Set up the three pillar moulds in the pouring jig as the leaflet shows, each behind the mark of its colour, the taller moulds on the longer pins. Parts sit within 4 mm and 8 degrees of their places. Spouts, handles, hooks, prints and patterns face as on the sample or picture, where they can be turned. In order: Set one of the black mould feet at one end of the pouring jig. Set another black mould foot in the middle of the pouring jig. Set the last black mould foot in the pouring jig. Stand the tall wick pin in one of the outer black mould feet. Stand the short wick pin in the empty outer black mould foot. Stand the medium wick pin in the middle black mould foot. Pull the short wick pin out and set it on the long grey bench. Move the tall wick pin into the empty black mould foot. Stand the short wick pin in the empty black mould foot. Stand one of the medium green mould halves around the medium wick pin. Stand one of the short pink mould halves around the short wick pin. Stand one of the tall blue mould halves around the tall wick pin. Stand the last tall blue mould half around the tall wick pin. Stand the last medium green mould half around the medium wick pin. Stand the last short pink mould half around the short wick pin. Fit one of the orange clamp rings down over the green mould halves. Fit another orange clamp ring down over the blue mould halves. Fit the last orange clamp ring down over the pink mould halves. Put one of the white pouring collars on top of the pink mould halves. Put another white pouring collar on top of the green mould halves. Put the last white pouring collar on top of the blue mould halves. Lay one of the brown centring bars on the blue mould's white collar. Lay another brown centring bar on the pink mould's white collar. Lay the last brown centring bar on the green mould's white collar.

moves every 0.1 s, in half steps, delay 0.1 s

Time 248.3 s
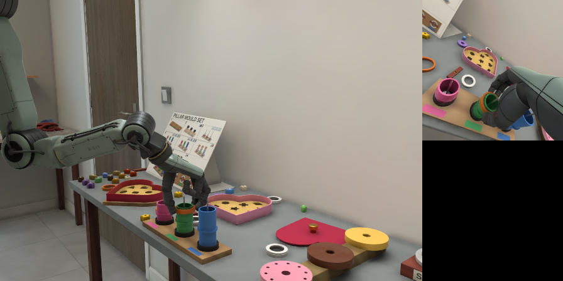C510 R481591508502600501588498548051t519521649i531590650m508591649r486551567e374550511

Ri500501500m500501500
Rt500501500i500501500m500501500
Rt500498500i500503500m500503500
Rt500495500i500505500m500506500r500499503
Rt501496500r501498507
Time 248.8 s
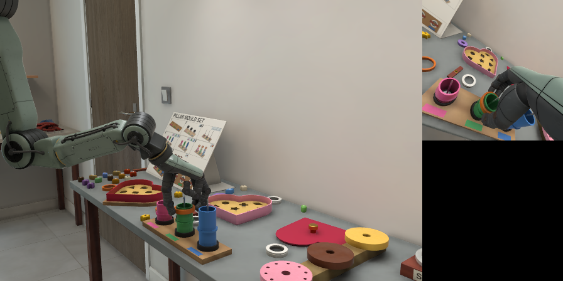C510 R481592508501600501588498548055t519519649i531592650m508593649r486551567e374550511

Rt501499500i499502500m500502500r501498509
Rm500499500r501498508
Rm500498500r500499505
Rt500501500i500499500r500500503
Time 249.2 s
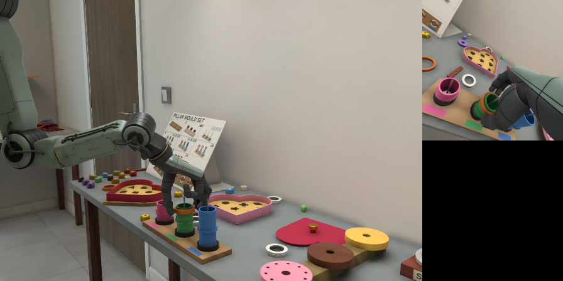C510 R481592508501600501588498548062t519516649i531596650m508597649r487549576e374550511

hold
Rr500500501
R500498500
R500492500
R498484500500500498500
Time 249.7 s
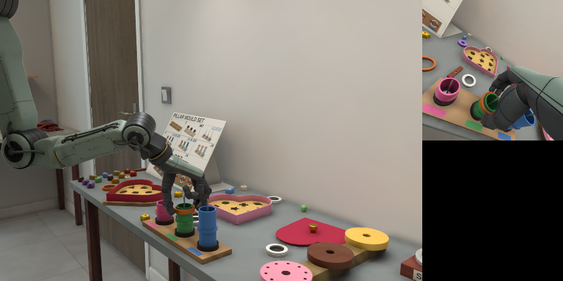C510 R481592508501600501588498548060t520517649i531595650m508596649r487548579e374550511

R498478500503500495500
R498480500503500495500
R498488500
hold
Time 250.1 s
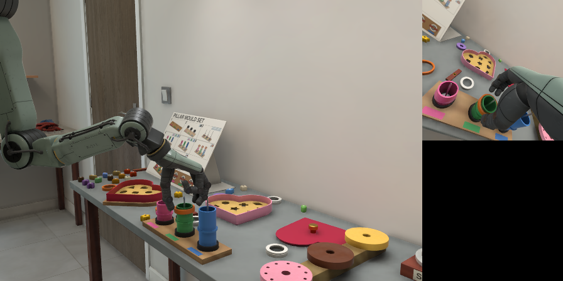C510 R481587508504600502588495548060t520517649i531595650m508596649r487548580e373551511

R500500500
hold
Rt500502500i500498500m500499500
R502500500500500498500t500505500i500495500m500495500
Rt500508500m500492500
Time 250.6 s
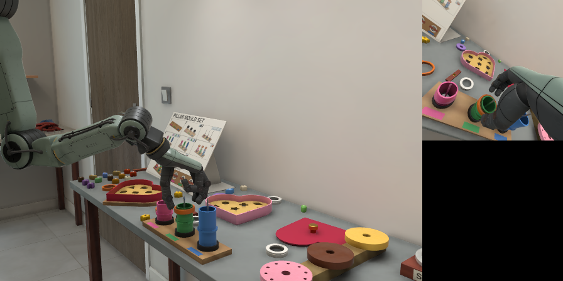C510 R481587508505600503588495548058t520517649i531594650m508595649r487548580e373551511

Rt500504500i500495500m500495501
Rt500504500i500495500m500496500
Rt500503500i500495500m500496500
hold
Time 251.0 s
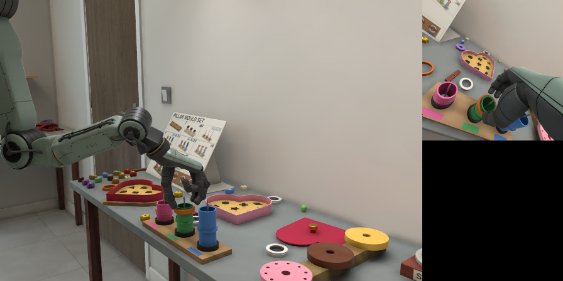C510 R481587508505600503587494548046t520523649i531588650m508588650r487548580e373551511

R500508500i500499500m500499500
R500516500t501512498i499494499m500495499r500500498
R498520500t500502500i500499500m500500501r500500501
R498528502t500507499i500497500m500497500r500500499
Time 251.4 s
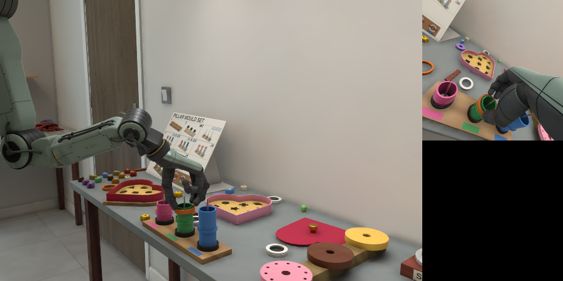C510 R481588508506600503587494548037t520528648i530583649m508584649r487548579e373551511

R500536502502500502500t500503500r500501498
R500544502r500500496
R498552502
R498558502r500500497
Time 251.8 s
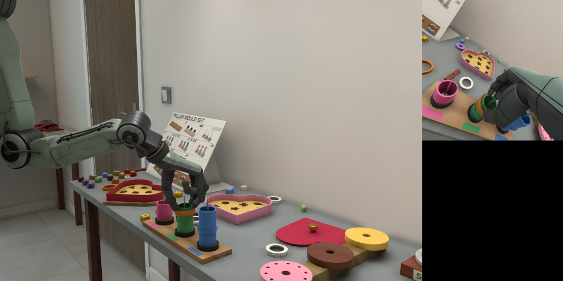C510 R481589508507600503587492548037t520527648i531584650m508582648r487549576e373550511

R496554501t500506500r500501497
R496548501t500507499i499497499r500500497
R496538501t500508499m500498500r500501497
R496536501r500501497
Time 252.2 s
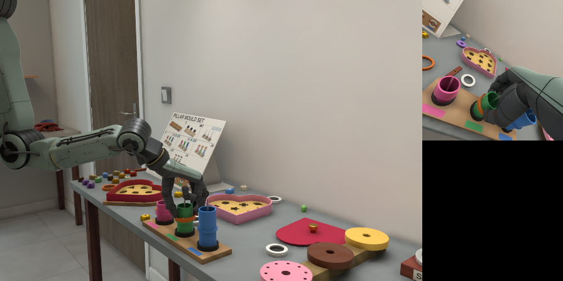C510 R481593508507600503588493548037t520528648i531585650m508583648r487549573e372551512

R500524502t501509499i499494499m500496500r500501497
R501510504t501510498r500501498
R501508504t501512498i499493499
R500508502t501513498m500496499
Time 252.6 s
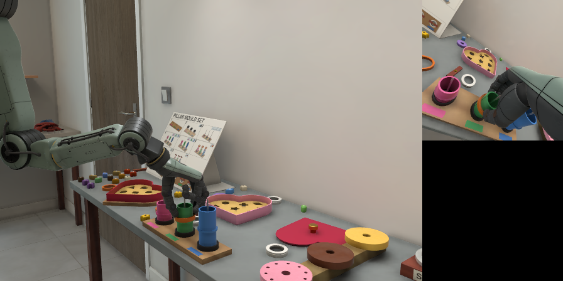C510 R481593508505600503588494548037t519528648i531584649m508583648r487550569e372551512

Rr500501499
Rt501511498i499495499
Rt501507499i500496500m500498500
R500504500t500502500i500499500m500499500
R500498500t500499500i500501500m500501500r500499501
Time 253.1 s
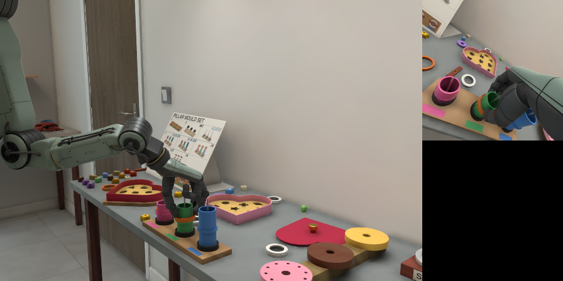C510 R481593508505600503588494548037t519528648i531585650m508583649r487552569e372551512

hold
R500500500i500501500m500501500
Rt500499500i500501500m500501500
Rt500497500i500503500m500503500
Rt500496500i500504500m500504500
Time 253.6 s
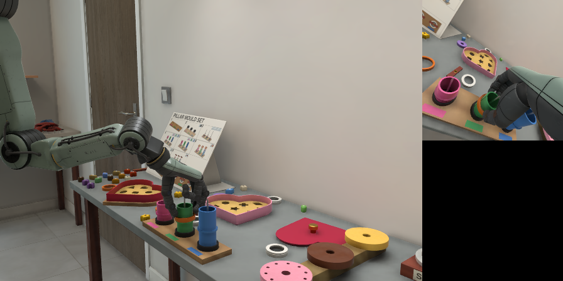C510 R481593508505600503588494548041t519526648i531586650m508585649r487551569e372551512

Rt500498500i500502500
Rt500499500i500501500m500502501r500499505
Rt500499500i500501500m500502501r500499507
Rr500498508
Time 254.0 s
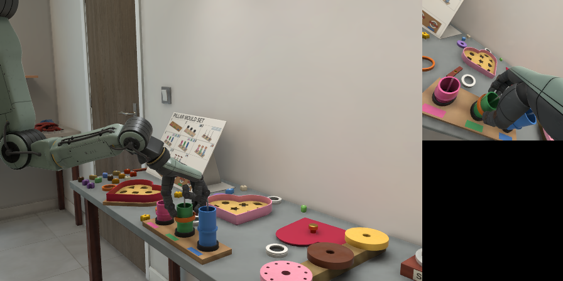C510 R481593508505600503587494548047t519523648i531589650m508589649r487550572e372551512

Rr500499505
Rr500499503
Rr500500502
hold
R500498500t500498500i500502500m501502500
R500482500t500494500i500505500m501506500
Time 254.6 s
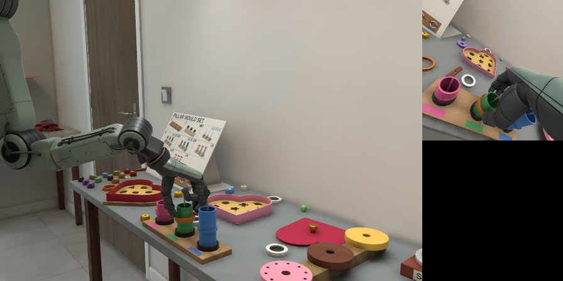C510 R481593508505600503587494548049t519522648i531590650m508590650r487548579e372551511

R498466502t500493500i500507500m500507500
R491456512500502500500m500506500
R480452528500504502500
R465462548498504502500
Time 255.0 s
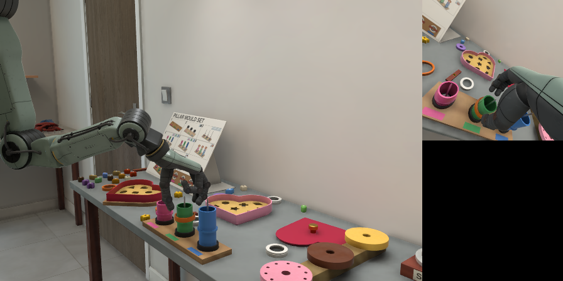C510 R480586509505600503588494547062t519516648i531597650m508597650r487549580e372551512

R457478569500506502500
R456498583499506504500
R463510588499506504500
R471518590500506502500
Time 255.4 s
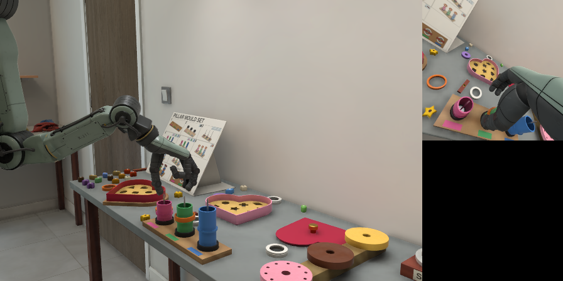C510 R471581523504600501590496544063t519515648i531597650m508598650r487549580e363552516

R475524591500506502500
R477526591502506502500
R479528592502506502500
R482532586500506502500
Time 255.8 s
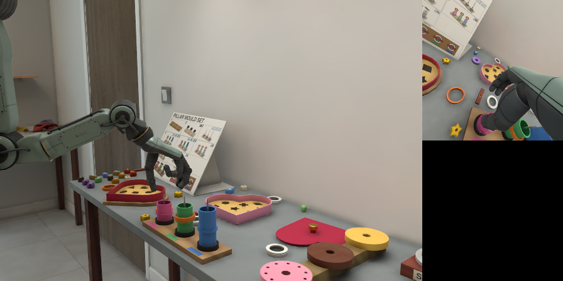C510 R465586543502600500592498539064t519515648i531597650m508598650r487549580e355552517

R483536578500506502500
R486548558502506500500
R490556537502504500500
R496550520
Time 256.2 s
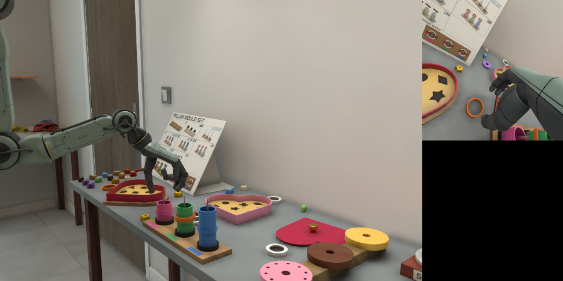C510 R461595560500600500594500534064t519515648i531597650m508598650r487549580e354552516

R499536506500502500500
R500518500
R500504500
hold
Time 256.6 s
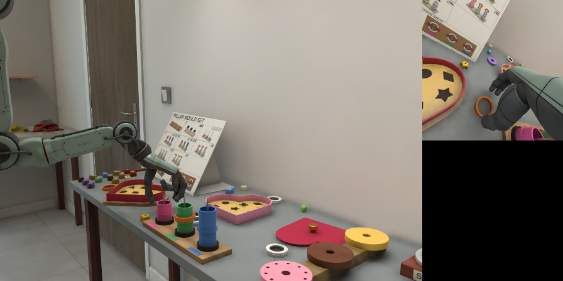C510 R460603563500600499595500533064t519515648i531597650m508598650r487549580e353552516

hold
R500516500502500500500
R500532500
R500532500
R500526500
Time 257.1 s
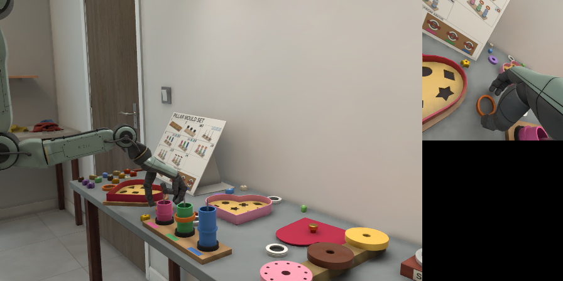C510 R460606563500600500595500533064t519515648i531597650m508598650r487549580e353552516

R500514500
R500504500
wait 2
Rt501505500i500496500m500497500
Rt501507500i500493500m500493500
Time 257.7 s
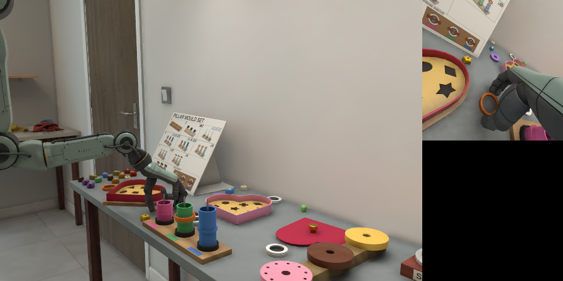C510 R460610563500600500595500533063t519515648i531597650m508598650r487549580e353552516

Ri500494500m500490500
Rt500504500i500495500m500495500
Rt500500501i500499500m500501500
Rt500505500i500499500m500500499r500500499
Rt500509499i499497500m500497499r500500496
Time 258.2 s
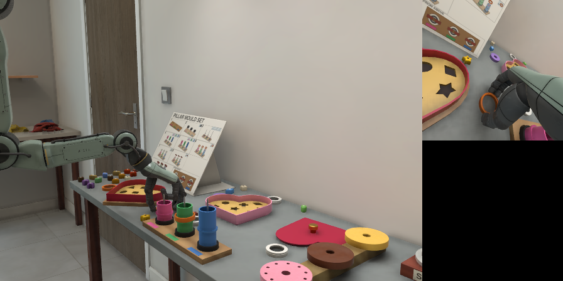C510 R460610563500600500595500533054t520519649i531592650m508592650r487549580e353552516

Rt501511498i499496499m500495499
Rt501509499i499495499r500500496
Rt501510499i500493499m500494499r500500497
Rr500500497
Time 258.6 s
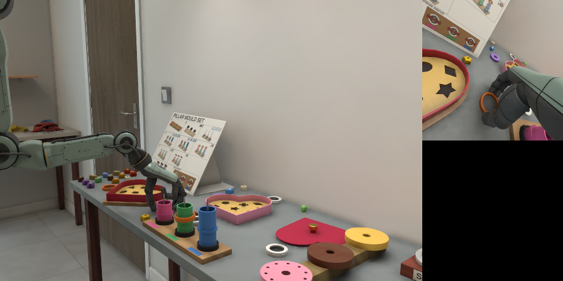C510 R460610563500600500595500533052t520521648i531592650m508592650r487549576e353552516

Rr500500497
Ri499495500r500501497
R500490500
R500474500r500501497
